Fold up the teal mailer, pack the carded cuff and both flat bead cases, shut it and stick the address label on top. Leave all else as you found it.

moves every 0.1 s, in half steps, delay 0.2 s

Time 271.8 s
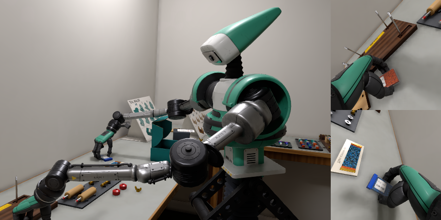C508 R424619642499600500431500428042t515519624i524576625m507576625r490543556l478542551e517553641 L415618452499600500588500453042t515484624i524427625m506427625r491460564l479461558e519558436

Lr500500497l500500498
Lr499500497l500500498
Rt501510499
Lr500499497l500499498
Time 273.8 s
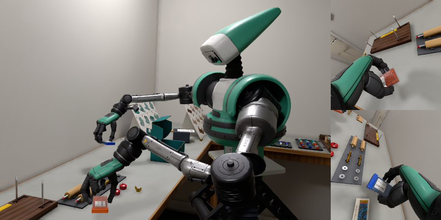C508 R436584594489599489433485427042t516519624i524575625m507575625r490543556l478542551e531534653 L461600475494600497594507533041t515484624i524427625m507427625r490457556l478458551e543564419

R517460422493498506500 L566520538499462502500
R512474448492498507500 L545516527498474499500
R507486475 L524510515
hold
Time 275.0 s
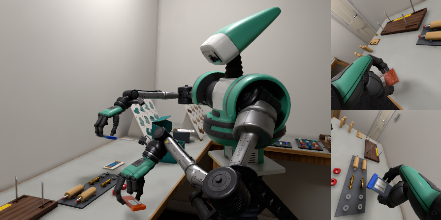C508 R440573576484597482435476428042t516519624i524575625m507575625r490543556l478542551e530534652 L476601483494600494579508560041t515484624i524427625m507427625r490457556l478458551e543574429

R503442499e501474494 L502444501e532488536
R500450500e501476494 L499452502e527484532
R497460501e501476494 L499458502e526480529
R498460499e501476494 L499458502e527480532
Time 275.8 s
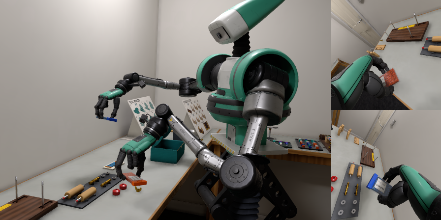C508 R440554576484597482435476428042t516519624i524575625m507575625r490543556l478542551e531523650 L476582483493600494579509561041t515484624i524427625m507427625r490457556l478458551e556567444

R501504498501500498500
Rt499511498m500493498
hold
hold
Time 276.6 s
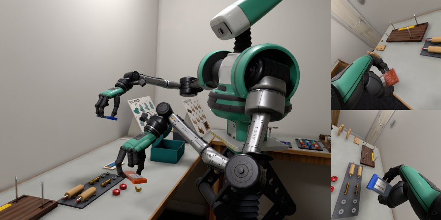C508 R441554578484597483434477429042t515518624i524575625m507575625r490543556l478542551e533524651 L476582485493600494580509560041t515484624i524427625m507427625r490457556l478458551e557568448

B491472461
B489467454
B487462448
L501498503 B486459442
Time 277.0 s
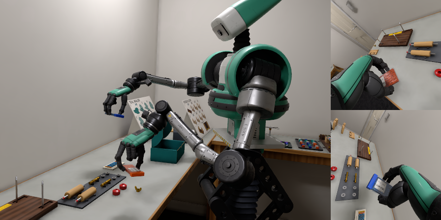C508 R448554603482597484427477436042t515518624i524575625m507575625r490543556l478542551e547524666 L474582507493600495586509551041t515484624i524427625m506427625r490457556l478458551e550568461

B485456437
Rt501511498i499496500 B484454434
B483452433
B483452432
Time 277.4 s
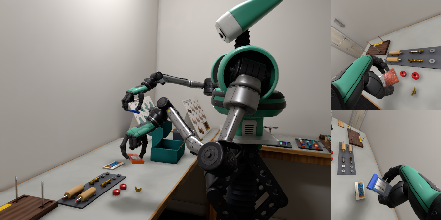C508 R466554642480597488417476450042t515518624i524575625m507575625r490543556l478542551e575524686 L475582543492600496593509535041t515484624i524427625m506427625r490457556l478458551e542568484

B483452433
B483454435
B484456438
B486460443
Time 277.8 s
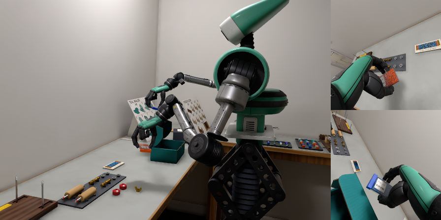C508 R494554681478597491409476467042t516519624i523575626m507575625r490543556l478542551e609524703 L484582582491600498598509517041t515484624i524427625m506427625r490457556l478458551e538568511

B488464449
B490469456
B492474463
B494480472
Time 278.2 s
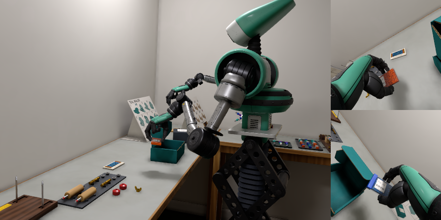C508 R521554707477597495405476481042t516519624i523575626m507575625r490543556l478542551e638524711 L496582611491600499600509502041t515484624i524427625m506427625r490457556l478458551e539568532

B496487481
B498494491
hold
hold
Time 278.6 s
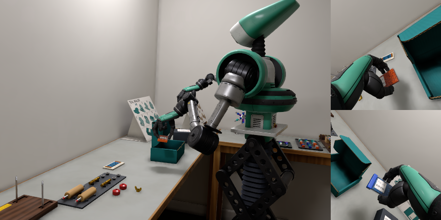C508 R533554716476597496404476487042t516519624i523575626m507575625r490543556l478542551e649524713 L502582622491600499599509496041t515484624i524427625m506427625r490457556l478458551e540568541

hold
hold
hold
L522500505499502502500
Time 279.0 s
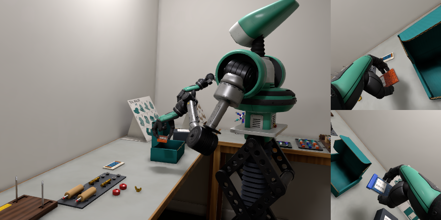C508 R532554715477597497404476487042t516519624i523575626m507575625r490543556l478542551e649524713 L501582621491600500600509496041t515484624i524427625m506427625r490457556l478458551e540568540

L544504509501504503500
L574508520502508505500
L596512536501512507500
L599516568500516509500e524516548
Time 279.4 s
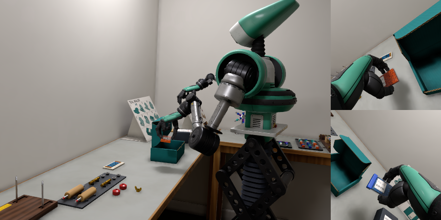C508 R532554715477597497404476487042t516519624i523575626m507575625r490543556l478542551e649524713 L509583623489599501599511493041t515484624i524427625m506427625r490457556l478458551e543570541

L586520597502518510500e519512574
L560522621502518510500e514506592
L536520630504518511500e510498596
L504516622502516510500e501488590
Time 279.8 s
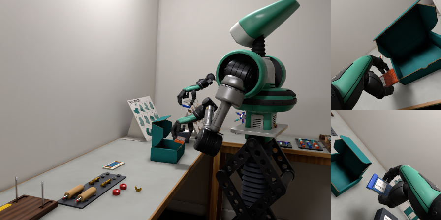C508 R532554715477597497404476487042t516519624i523575626m507575625r490543556l478542551e649524713 L526587641482598503597518482041t515484624i524427625m506427625r490457556l478458551e547572554

L481512607503512508500e496482577
L470508581503508503500e493482556
L476506553504506502500
L486502527
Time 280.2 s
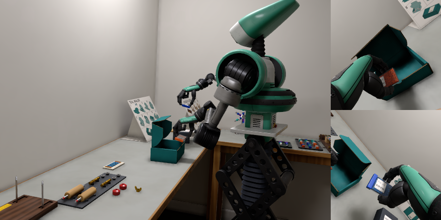C508 R532554716477597497404476487042t516519624i523575626m507575625r490543556l478542551e649524713 L525590664477597506594524474041t515484624i524427625m506427625r490457556l478458551e547569571

hold
L498498499500500500500
hold
L496502498
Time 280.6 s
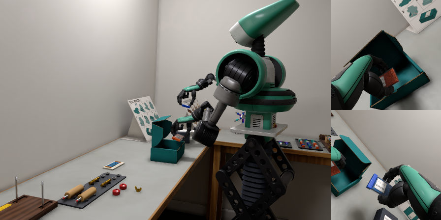C508 R532554715477597497404476487042t516519624i523575626m507575625r490543556l478542551e649524713 L523590667477597507593524473041t515484624i524427625m506427625r490457556l478458551e547568573

L488512503502500505500
L476526505502500510500
L466542507502500510500
L462554507
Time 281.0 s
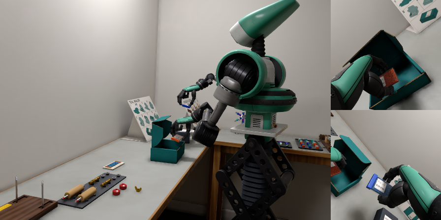C508 R532554716477597496404476487042t516519624i523575626m507575625r490543556l478542551e649524713 L521593668473596507592528473041t515484624i524427625m506427625r490457556l478458551e546568573

L466562507501500494500
L473562506497500483500
L481556503495500478500
L484546502495500478500
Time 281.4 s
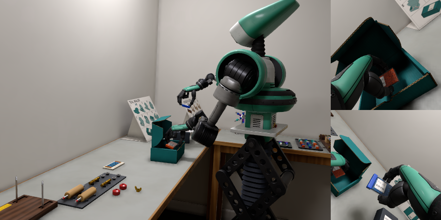C508 R532554715477597497404476487042t516519624i523575626m507575625r490543556l478542551e649524713 L514605670477597507593524473041t515484624i524427625m506427625r490457556l478458551e546568573

L488540501495500478500
L493534501494500480500e493492515
L493530501495500482500e492492514
L494526499496500485500
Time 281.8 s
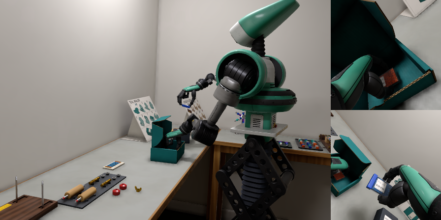C508 R532554715477597497404476487042t516519624i523575626m507575625r490543556l478542551e649524713 L512614670492600502596508472041t515484624i524427625m506427625r490457556l478458551e546567575

L496516500498500490500
L498508499498498495500t501490499i500504500m500505499
L501506498t501497500i500501500m500502500
Lt501500500i500499500m500499500
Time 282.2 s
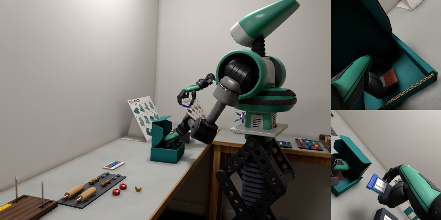C508 R532554715477597497404476487042t516519624i523575626m507575625r490543556l478542551e649524713 L512617670500600500596500472041t514484624i524428625m506427625r490457556l478458551e545566577

Lt500501500i500498500m500498500
Lt500501500i500497500m500497500
Lt500502500i500496500m500497500
Lt500506500i500491500m500492500r500501501l500501501
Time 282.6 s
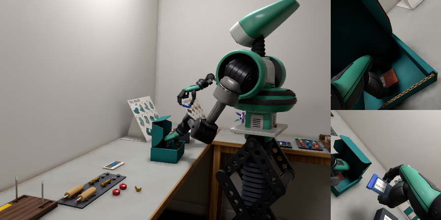C508 R532554715477597497404476487042t516519624i523575626m507575625r490543556l478542551e649524713 L512617670500600500596500472044t514486624i524427625m506426625r490457556l478458551e545566577

Lt500508500i500488500m500489500r500501502
Lt501509500i500488500m500490500r500502506l501502505
Li500491500m500493500r500501504l501501503
Lm500495500l501502503
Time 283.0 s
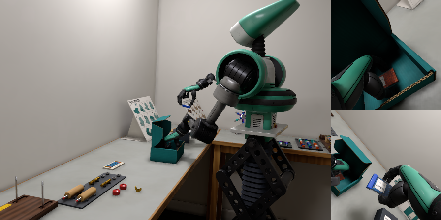C508 R532554715477597497404476487042t516519624i523575626m507575625r490543556l478542551e649524713 L512617670500600500596500472060t515492624i524417625m506416625r490459559l478460553e545566577

L499504497r500500502l500501504
Lt500497500i500501500m500499500r500501505l500500504
Lt500491500i500504500m500503500r500500503
Lt500486500i499507500m500506500r500500499l501499498
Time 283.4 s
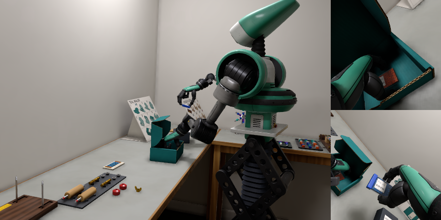C508 R532554715477597497404476487042t516519624i523575626m507575625r490543556l478542551e649524713 L512617670500600500596500472066t515494624i524413625m506413625r490460563l478461558e545566577

Lt500486500i499507501m500507500r500500497
Lt500488499i500506500m500505500r500500497
L500502500501500503500t500497500i500503500m500502500r500500497l500500498
L502488501502500510500t500503500i500501500l500500498
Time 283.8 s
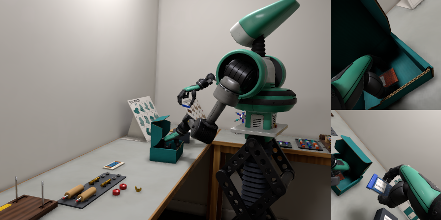C508 R532554715477597497404476487042t516519624i523575626m507575625r490543556l478542551e649524713 L512617670500600500596500472047t515481624i523418625m506420625r490460562l479460556e545566577

L504470502504498520500i500502500r500499499l500499498
L510446502507496529500t500507500i500497500m500497500r500499501l500500501
L515432500509498535500t500507500r500500505l500501504
L523426497508500532500
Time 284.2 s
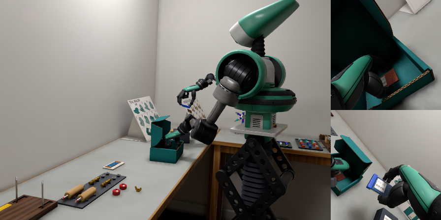C508 R532554716477597496404476487042t516519624i523575626m507575625r490543556l478542551e649524713 L512611671488599503596512474050t515485624i523420625m506419625r490459560l478460555e546567576

L518450495504500520500r500501504l501501503
L510480498
Ll500500501
L500498500
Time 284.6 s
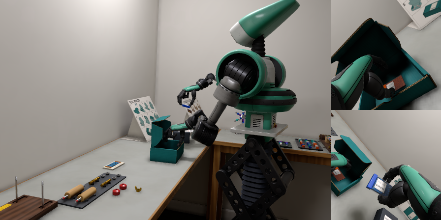C508 R532554715477597497404476487042t516519624i523575626m507575625r490543556l478542551e649524713 L515601670473596507593528475057t515490624i523417625m506417625r490460566l479461559e546568574

L521470492501500498500
L549434483500500496500i500499500m500499500
R508504488 L557436462498500495500t500506500i500494500m500493500
R515510472500504500500 L540466439497500492500t500511500i500489500m500489500
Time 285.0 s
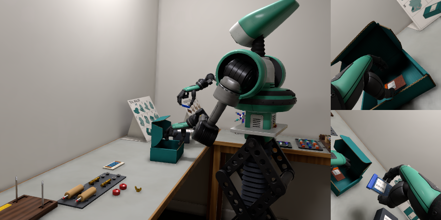C508 R532554716477597496404476487042t516519624i523575626m507575625r490543556l478542551e649524713 L519595668475597507593526475058t515490624i523417625m506417625r490460566l478461560e547568573

R526522446500506500500 L526496408497502492500e496518421
R536534424502508501500 L517510383497502492500e492516391
R535548402502510501500 L496516371496502489500e488506374
R529560386500512500500t499511499i501496500m499493498 L468518372496502489500e482492369
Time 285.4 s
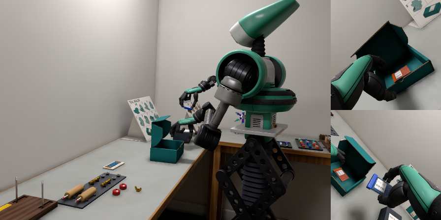C508 R537558706476597498403476491042t516519624i523575626m507575625r490543556l478542551e656516713 L526592652479598506594521474079t515500624i524406625m506406625r490460566l478461560e547572559

R514570381498514499500 L433518385496504489500
R494576386498516499500 L408518402496504489500
R473578394500518500500 L392514414496502489500
R456578402502520501500 L387514419495502491500
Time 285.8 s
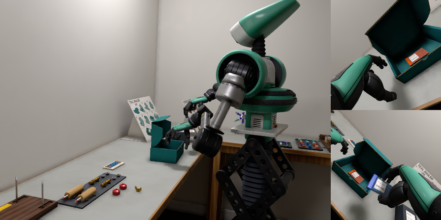C508 R541572682476597499403476500042t515518625i524575626m506575625r490543556l478542551e656527710 L514595628487599504595514471080t515501624i524406625m506406625r490460566l478461560e542568533

R440570418502518501500 L382514425497502492500e463446431
R428560441502514501500t501511498 L376514434497502492500e462448448
R431546463502510501500 L368514452497502492500e460460476
R448532479 L366514471499502493500e462474503
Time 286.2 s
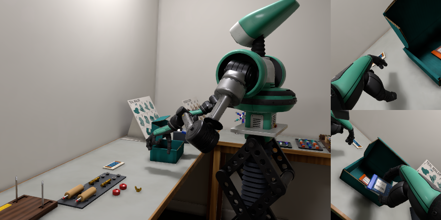C508 R529587666476597503404476512042t515518625i525575626m506575625r490543556l478542551e642556695 L491598613493600502595507469080t515501624i524406625m506406625r490460566l478461560e535557519

R470516493500504500500 L363512487500502496500e460484526
R489506500 L362510495499500497500e458488545
L371510499499500497500
L384510499499500497500
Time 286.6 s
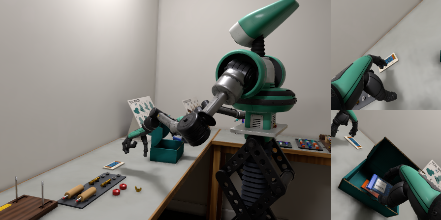C508 R522591663477597504404476515042t515518624i525575626m506575625r490543556l478542551e635562689 L463601609498600501594502467080t515501624i524406625m506406625r490460566l478461560e526553523

L410508499498502499500
L437506503
L468504503500500500500
L488502501
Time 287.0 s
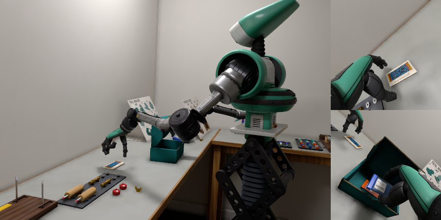C508 R522591663477597504404476515042t515518624i525575626m506575625r490543556l478542551e635562689 L443603609500600500594500466080t515501624i523406625m506406625r490460566l478461560e520551533

hold
hold
hold
Rt502511498i499496499
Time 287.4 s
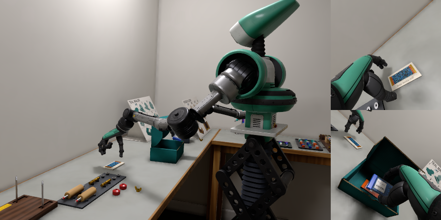C508 R522591663476597504404476515042t515518624i525575626m506575625r490543556l478542551e635562689 L442603609500600500594500466080t515501624i523406625m506406625r490460566l478461560e520551534

hold
L501500503
hold
hold
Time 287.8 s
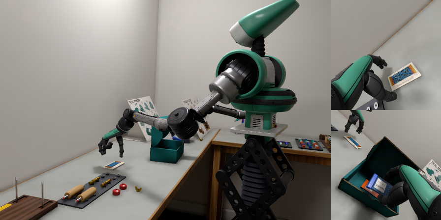C508 R522591663477597504404476515042t517518624i524575626m506575625r490543556l478542551e635562689 L442603609500600500594500466080t515501624i523406625m506406625r490460566l478461560e520551534

hold
R486512502501500507500 L503508508
R471528507502502510500t499511498 L507520518
R459546508501502507500 L510534526
R457556509500502500500 L510542531
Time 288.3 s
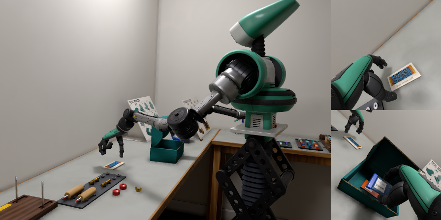C508 R520593663474596504405473515042t517518624i524575626m506575625r490543556l478542551e635563688 L442605610500600500594500466080t515501624i523406625m506406625r490460566l478461560e520552536

R464562508499502488500 L509544524
R473562506495500476500 L505540513
R482552505495500472500 L503536503499502502500
R488542501496500474500 L502530501
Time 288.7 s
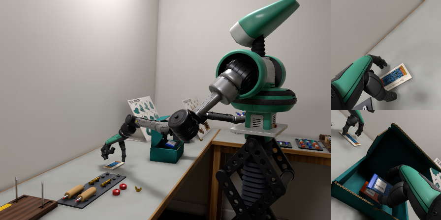C508 R512605665478597504404477517042t516518624i524575626m506575625r490543556l478542551e626566685 L444613616500600500594500466080t515501624i523406625m506406625r490460566l478461560e521555541

R493534501497500477500 L501518498
R495528502496500479500
R497516501
R500504500500500496500t500508499i500497500m500495499 Lm500499501
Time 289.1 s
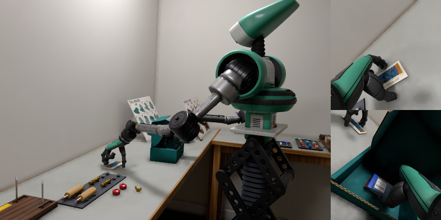C508 R510614665496600501401496517042t516518624i524575626m506575625r490543556l478542551e618565684 L444618616500600500594500466080t515501624i523406625m506406625r490460566l478461560e522556542

Rt500503500i500499500m500498500
R500498500t500499500i500501500m500501500
Rt500499500i500501500m500501500
Rt500498500i500502500m500502500
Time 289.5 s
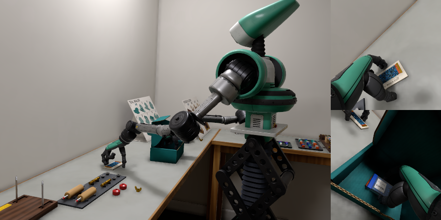C508 R510615665500600500401500517043t516517625i524576626m506575625r490543556l478542551e617565683 L444618616499600500594501466080t515501624i523406625m506406625r490460566l478461560e522556542

Rt500498500i500503500m500502500
Rt500495500i500506500m500505500r500499501l500499501 Lm501499500
Rt500495500i500506500m500506500r500500503l500500503
Rt499496500r500499504l500499503
Ri500501500r500497505l501497504
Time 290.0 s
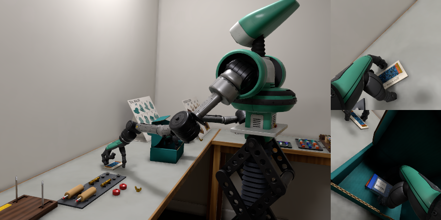C508 R510615665500600500401500517053t516513625i524581626m506580625r490543557l478541552e617565683 L444618616499600500594501466080t515501624i523406625m506406625r490460566l478461560e522556542

Rr500498506l501498504 Lm500499500
Rl500500502
Rl501500502
Rr500500502
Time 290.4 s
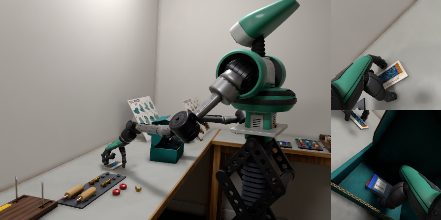C508 R510615665500600500401500517058t515510625i524583626m506583625r490540563l479539557e617565683 L444618616499600500594501466080t515501624i523406625m507406625r490460566l478461560e522556542

Rl500500502
hold
Rl500500501
hold
hold
L500502500
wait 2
Lm499499500
hold
L500504500
Lt500495500i500503500m500503500
L500502500t500493500i500505500m500505500
